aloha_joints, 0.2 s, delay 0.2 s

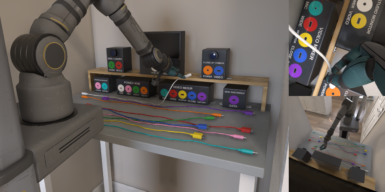R joints 10 40 -20 106 -18 -36 -42, 586 -261 150, 44 -73 -52, 88 47 9, 0, tips 12 32 105, 14 48 106, 5 37 57. Torso joints 579. Base. Camera -433 -444 363, 91 32 -28, 32 -95 -3
[0.173, 0.704, -0.348, 1.856, -0.308, -0.635, -0.726, 0.00, 0.012, 0.032, 0.105, 0.014, 0.048, 0.106, 0.005, 0.037, 0.057, 0.579, 0.000, 0.000, 0.000]

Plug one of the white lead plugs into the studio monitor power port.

[0.234, 0.615, -0.270, 1.907, -0.755, -0.751, -0.605, 0.00, 0.013, 0.041, 0.102, 0.015, 0.038, 0.103, 0.005, 0.037, 0.055, 0.579, 0.000, 0.000, 0.000]
